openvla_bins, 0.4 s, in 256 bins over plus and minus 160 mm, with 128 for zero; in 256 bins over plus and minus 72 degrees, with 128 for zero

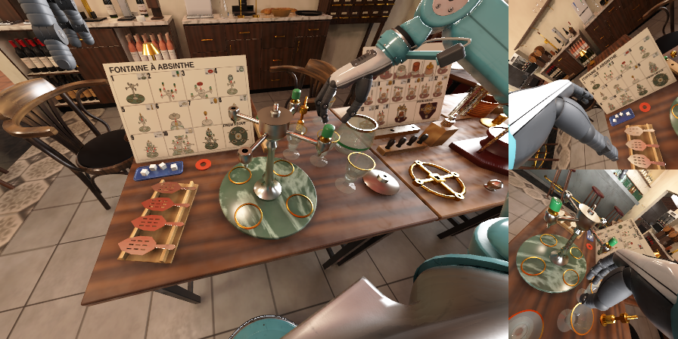R 198 -128 412, 0 70 72, -98 -13 13, 30, tips 15 24 125, 24 69 126, 7 69 126. L -224 -155 209, 0 67 74, 45 66 -60, 96, tips 15 12 123, 21 -106 124, 4 -106 125. Base. Camera 424, 0 -67 -74

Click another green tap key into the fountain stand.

142 132 153 130 130 131 81 128 128 128 128 128 128 128 128 128 128 128 128 128 128 128 255 128 128 128 128 128 128 128 128 128 128 128 128
